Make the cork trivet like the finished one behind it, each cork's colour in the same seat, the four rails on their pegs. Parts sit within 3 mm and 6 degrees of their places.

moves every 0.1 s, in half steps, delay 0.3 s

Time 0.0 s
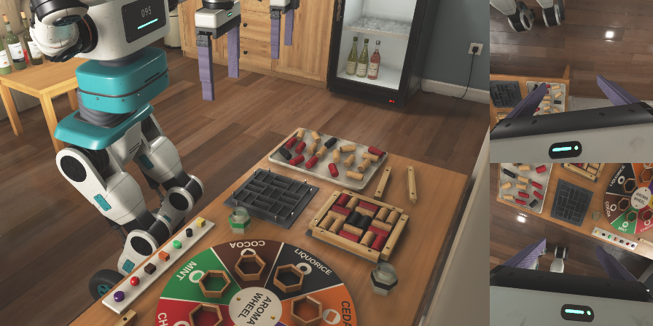C533 R480593470500600500463500407128e413536439 L522605571500600500536500593128e493549640

hold
B500500496
B500500487
B500500475
R499500498 L499500498 B500500463
B500500451
R499500498 L501500497 B500500442
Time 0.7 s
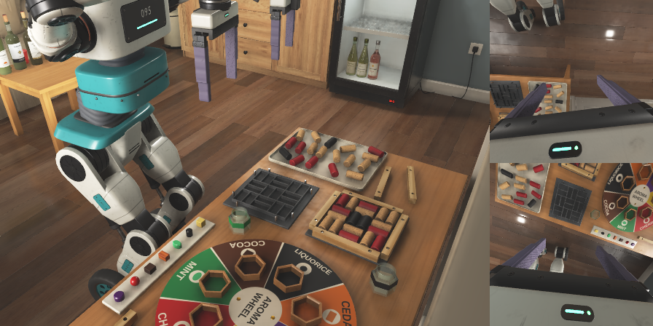C533 R478592468500600500461500408128e411536438 L523606568500600500539500592128e494549638

B500500435
R499500498 L499500498 B500500430
R497500500 B500500426
B500500425
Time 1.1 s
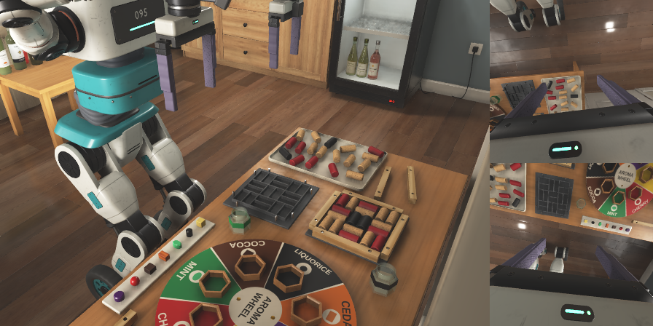C533 R462592455500600500447500415128e393536437 L522606547500600500553500585128e504549622

B500500427
B500500431
B500500436
B500500443
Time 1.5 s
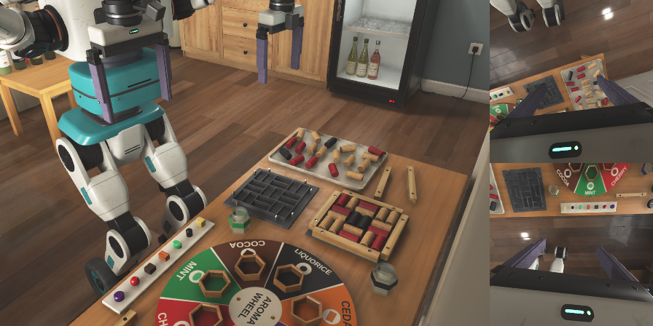C533 R436593441500600500429500430128e365536439 L515606517500600500571500571128e515549595

B500500453
R502500501 B500500464
L502500501 B500500476
B500500489
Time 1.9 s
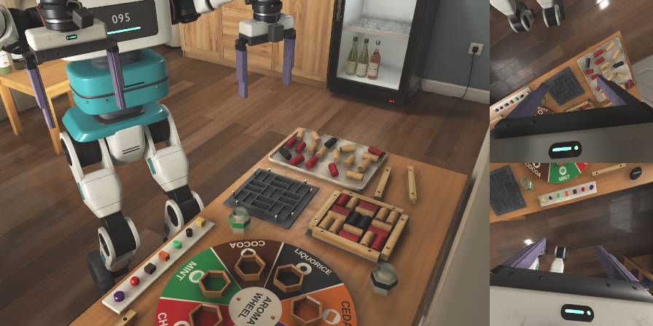C533 R413593435500600500417500444128e341536447 L505606494500600500583500556128e520549569

R503500499 L503500503 B504500498
B513500501
B526500500
B538500500
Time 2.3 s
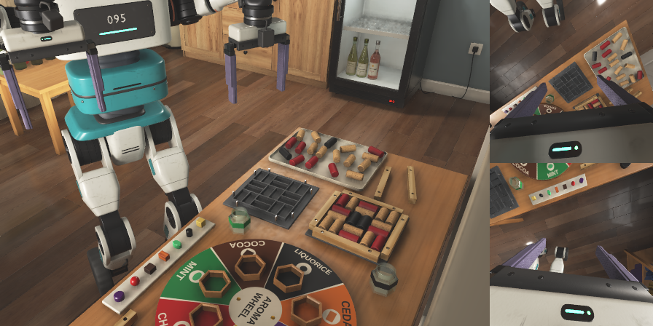C533 R405593434500600500414500449128e333536451 L501605487500600500586500551128e520549559

B547500500
B554500500
B560500499
B563500499
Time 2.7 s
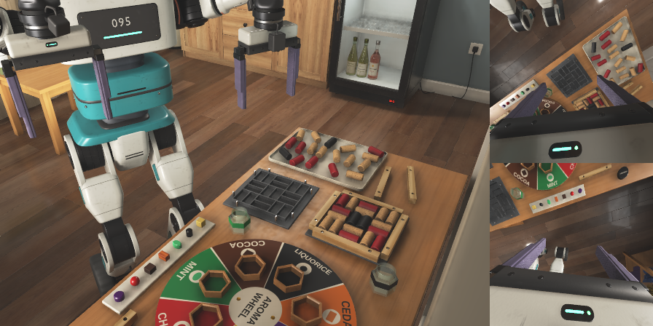C533 R412592423500600500414500449128e338536442 L508605477500600500586500551128e526549551

B563500500
B560500500
B556500500
B549500500
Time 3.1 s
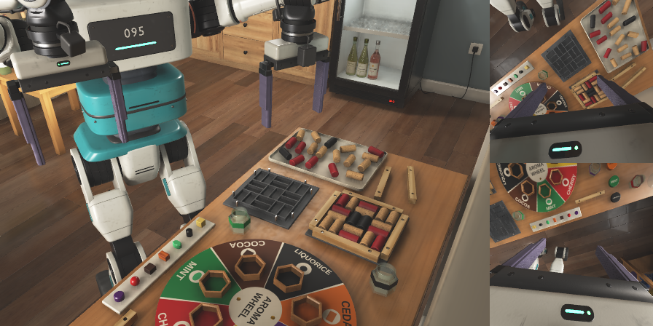C533 R426593399500600500414500449128e351536420 L521606453500600500586500551128e539549529

B541500500
B531500500
B519500500
hold
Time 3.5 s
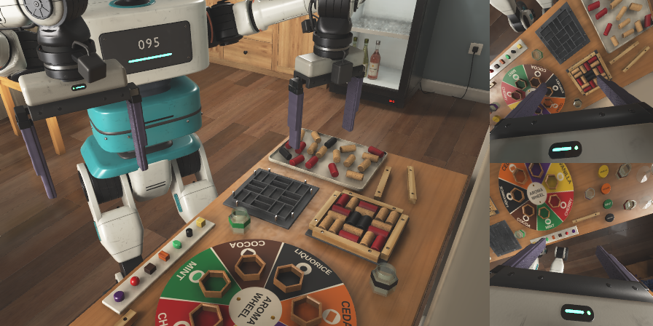C533 R438593379500600500414500449128e364536398 L534606433500600500586500551128e552549507

B500500507
R498498504 B499500519
R504500502 B500500534
B501500546
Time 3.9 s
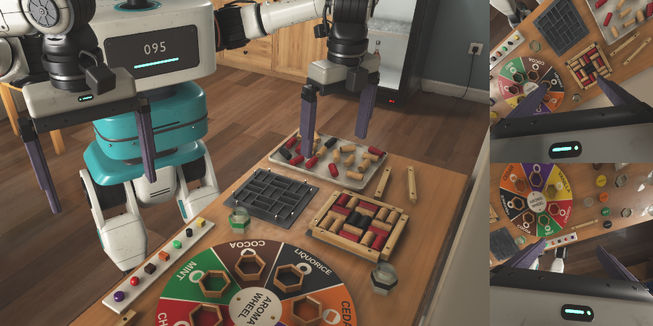C533 R441593373500600500414500449128e369536390 L537606427500600500586500551128e556549499

L501500503 B501500556
B500500564
R502500501 B500500570
L502500501 B500500573
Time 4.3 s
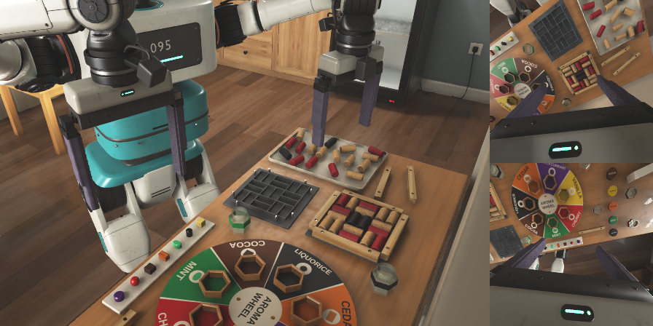C533 R459593377500600500422500438128e385536383 L546606443500600500578500562128e555549517

L502500501 B500500572
B500500569
B500500564
B500500557
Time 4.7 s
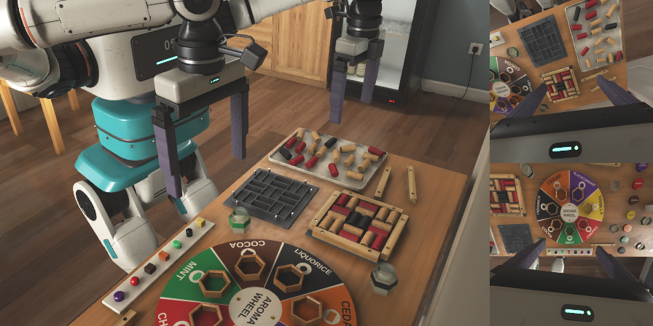C533 R482593385500600500435500424128e405536378 L555606468500600500565500576128e550549538

L499500498 B500500546
R499500498 B500500534
B500500521
R498500497 L500500497
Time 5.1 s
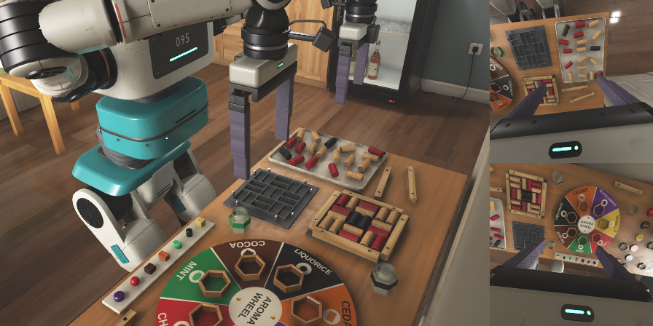C533 R504593399500600500452500412128e434536376 L558606494500600500548500588128e538549566

hold
hold
L500500500
L500500500
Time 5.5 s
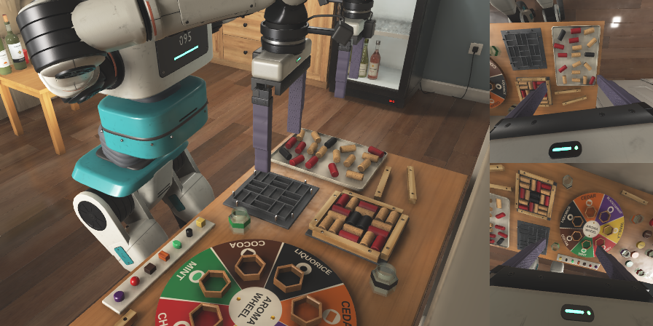C533 R508593402500600500455500411128e438536377 L559606499500600500544500590128e535549570

hold
hold
R488512493500502500460 L503512501500500500460
R473526485500504500460 L508526502500502500460
R447550468500506500460 L513550501500504500460
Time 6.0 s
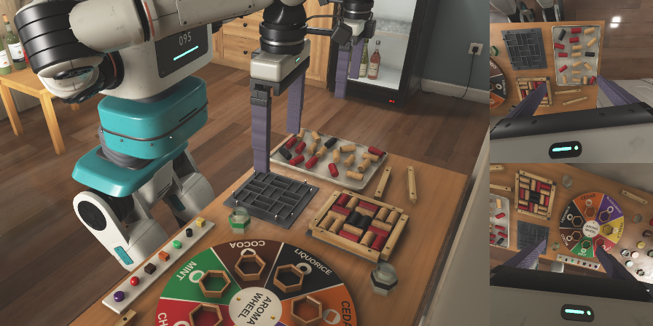C533 R507593402500600500455500411128e438536376 L558605499500600500545500589128e536549570

R425570457500510500460 L518572502500504500500
R415588454500512500460 L524590503500506500500
R419598456500514500462e414554469 L527602504499506498460
R440594466501512502500 L527608504499506498464
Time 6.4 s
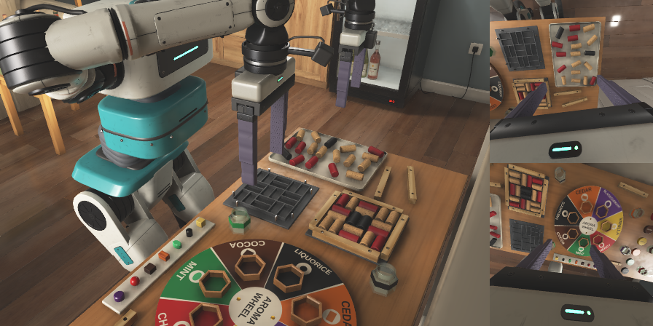C533 R499601397500600500452500412085e431540372 L561614499500600500546500589120e536552570

R465578480501510502500 L523604501500506500500e507536495
R483556492498508501500 L516594501500506500500
R493534497498506501500 L508580502499506498500
R500516500 L504556502499504498500
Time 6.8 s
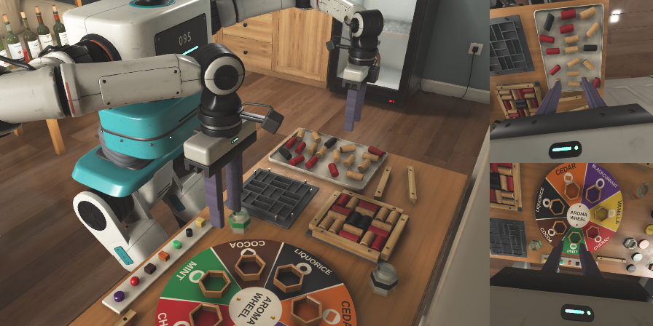C533 R484621388500600500444501417040e413552365 L566636500500600500550500586052e538561570

R502504499 L500534500
L500514500
L500504500
hold
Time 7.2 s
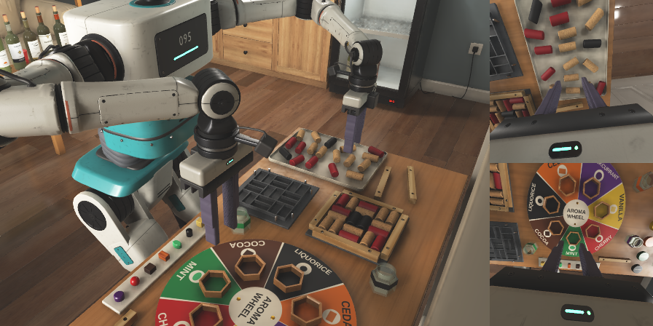C533 R483628388500600500441500419040e411555364 L568652500500600500554500584052e540568568

hold
L500508500500502500500
L500518500500504500500
L500528500
L500530500
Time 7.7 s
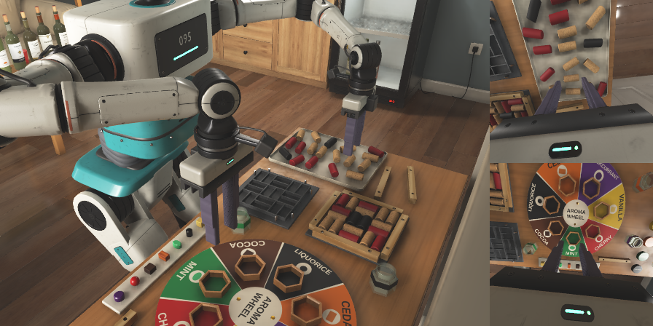C533 R482628388500600500441500419040e411555364 L568653500500600500554500584052e540569568

L500526500
L500520500
hold
hold
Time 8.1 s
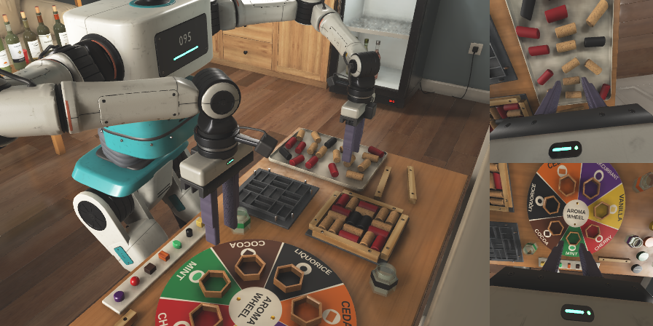C533 R483628388500600500441500419040e411555364 L568659500500600500555500584052e540571567

L500500500500500500484
hold
hold
hold
hold
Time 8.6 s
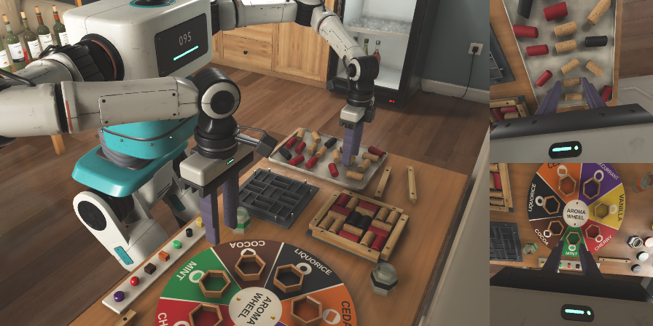C533 R483628388500600500441500419040e411555364 L568661500500600500555500584052e540572567

hold
L500482500
L499464498
L492460491
L479470483
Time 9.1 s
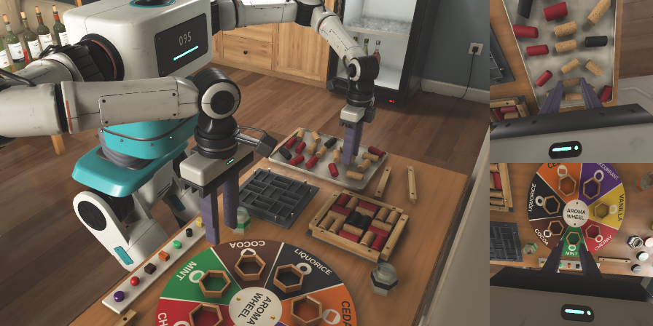C533 R483628388500600500441500419040e411555364 L568661500500600500555500584044e540572567

L459478465e504482481
L442484447500498500500
L428490433
L418496425
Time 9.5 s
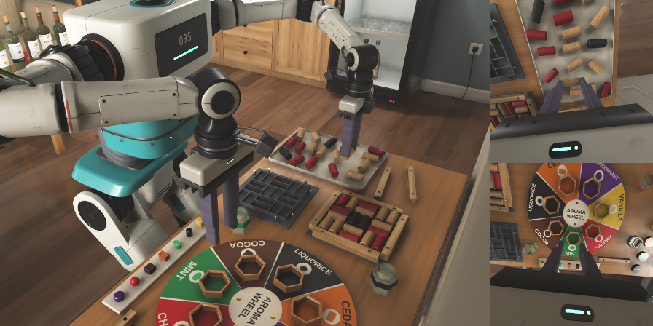C533 R483628388500600500441500419040e411555364 L565653497500600500555500584044e540569567

L414502423501498502500
L415506425
L422510432498498501500e501500434
L433512441
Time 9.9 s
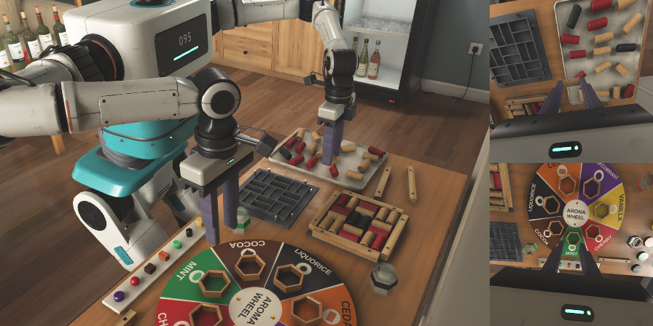C533 R483628388500600500441500419040e411555364 L548651482500600500554500584044e542567557

L455510458
L473508475
L488504489
hold
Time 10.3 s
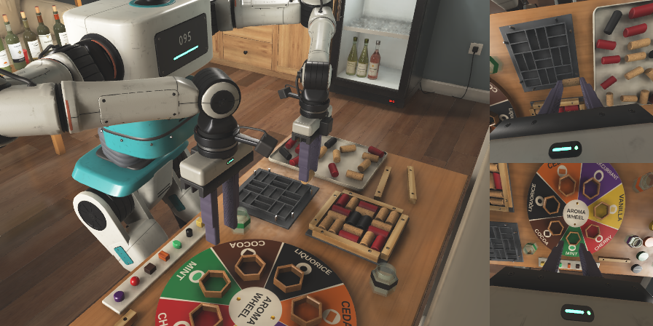C533 R482627388500600500441500419040e412555364 L532653468500600500553500585044e542567541

hold
hold
L502512499
L502522499
L501524502
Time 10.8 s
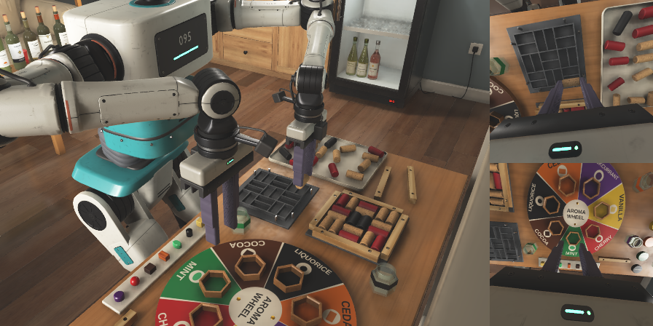C533 R483628388500600500441500419040e411555364 L529654466500600500553500585044e542568538

L501522502
L500524500
L500524500
L500524500
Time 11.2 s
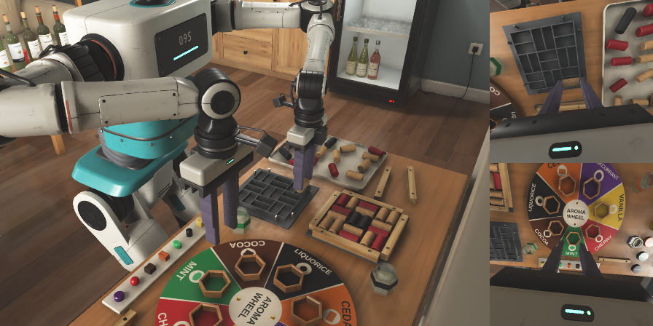C533 R483628388500600500441500419040e411555364 L530658466500600500553500585044e542570537

L500528500
L500524500500498500500
hold
hold
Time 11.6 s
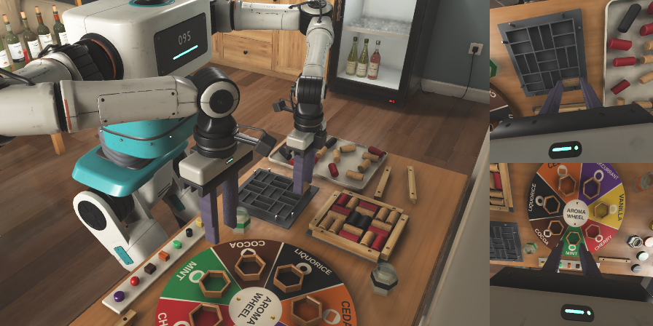C533 R482627388500600500441500419040e411555364 L530661466500600500553500585044e542572537

L498512501
R502500499 L498504501501500502510
L498502501501500502508
L498500501
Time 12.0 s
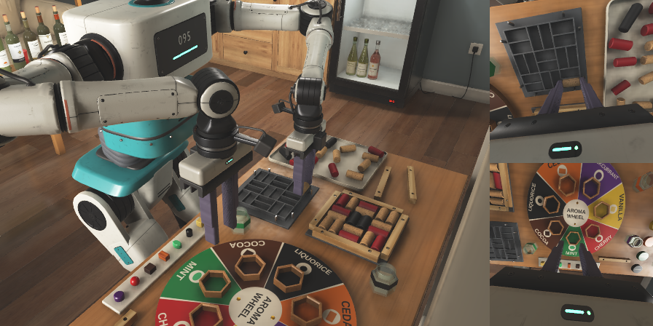C533 R482627388500600500441500419040e411555364 L530661466501600500552500585044e542572537

hold
hold
hold
hold
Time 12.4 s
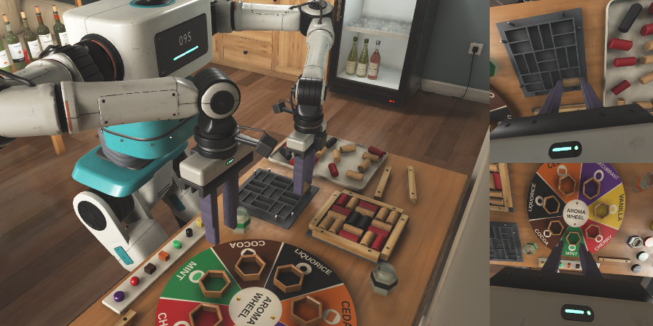C533 R482628388500600500441500419040e411555364 L530661466500600500552500585044e542572537

hold
L503488505
L503476505502500499461
L500476500
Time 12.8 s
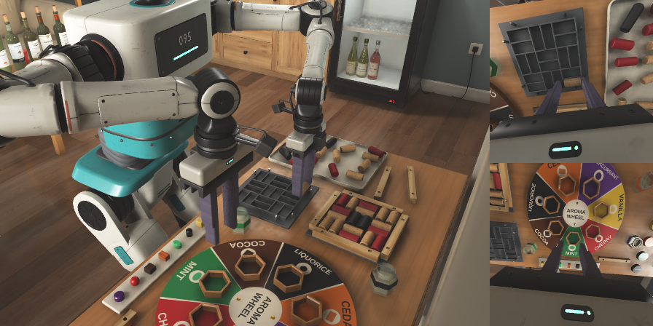C533 R482627387500600500441500419040e411555364 L529661465500600500552501585051e542572537

hold
hold
hold
L500508500
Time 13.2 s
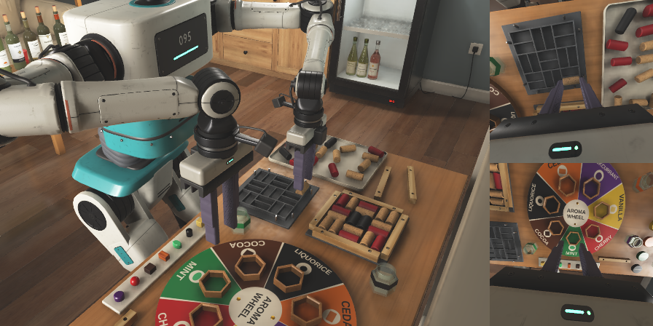C533 R482627388500600500441500419040e411555364 L530657466500600500552500585031e542570537

L500516500
L500520500
L500520500
L500522500
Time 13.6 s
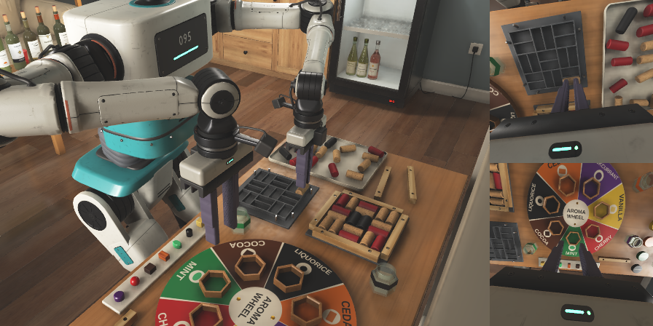C533 R482627388500600500441500419040e411555364 L530658466500600500552500585012e542570537

L500524500
hold
L500526500
hold
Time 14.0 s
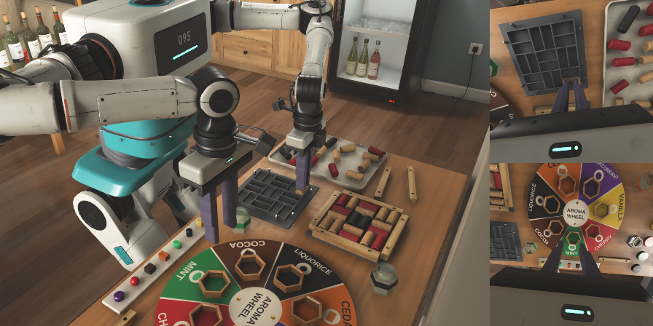C533 R482627388500600500441500419040e411555364 L530660466501600500552500585012e542572537

hold
L500500500
L501478502500498500540
L509468506500494500500
L517470515500488500500
L534480532500478500500e503480539
L549488547498468501500
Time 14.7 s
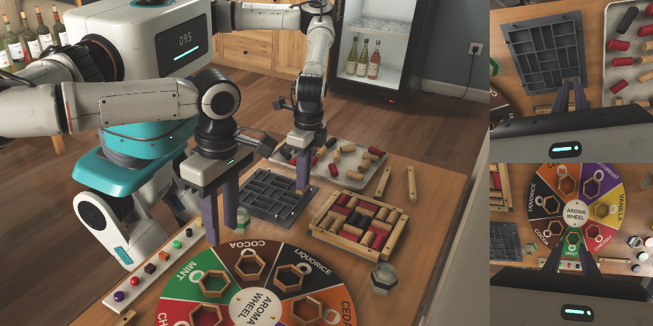C533 R483628387500600500441500419040e411555364 L530658466500600500552500585012e542571537

L561496558500458500500
L568502565500452500500
L566508561500456500500
L556514554500462500500
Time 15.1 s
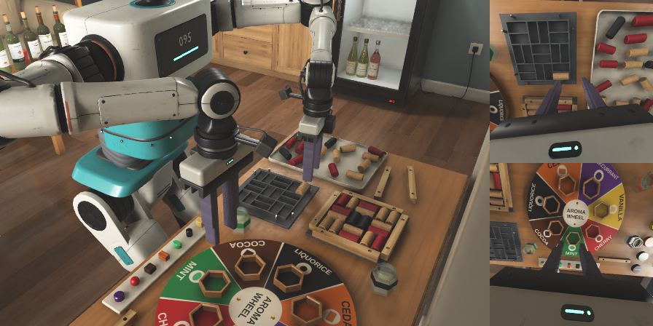C533 R482628388500600500441500419040e411556364 L537653472500600500537500593052e542567545

L539512536502472499500
L524508520502484499500
L511504509
L504502502500498500500
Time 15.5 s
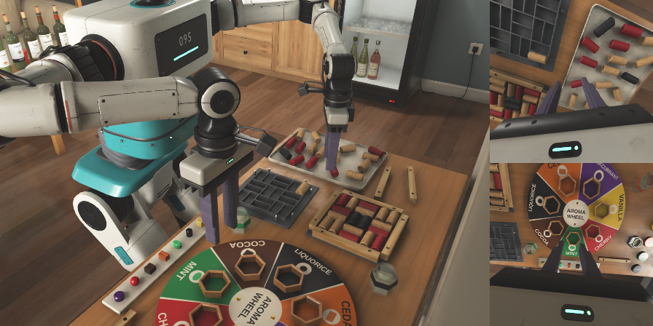C533 R482627388500600500441500419040e411555364 L551655486500600499505501600052e542568558

hold
hold
L500500500
L500502500
